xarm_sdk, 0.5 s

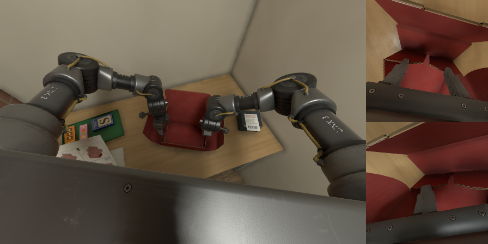R 496 -71 870, 41 0 -91, -91 0 -41, 0. L 458 171 877, 0 0 -100, 100 0 0, 75. Base. Head 8 60. Camera 111 9 1566, 49 7 -87, 14 -99 0
right.set_servo_cartesian([495.6, -70.7, 870.3, -155.8, 0.0, -90.2])
right.set_gripper_position(0)
left.set_servo_cartesian([457.9, 171.2, 876.5, -179.9, 0.1, 89.7])
left.set_gripper_position(583)
base.move(0.0, 0.0, 0.0)
head.move(7.8, 60.3)

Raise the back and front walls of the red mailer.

right.set_servo_cartesian([499.8, -71.3, 859.9, -156.0, 0.1, -90.3])
left.set_servo_cartesian([463.0, 168.1, 863.9, -180.0, 0.1, 89.8])
left.set_gripper_position(584)
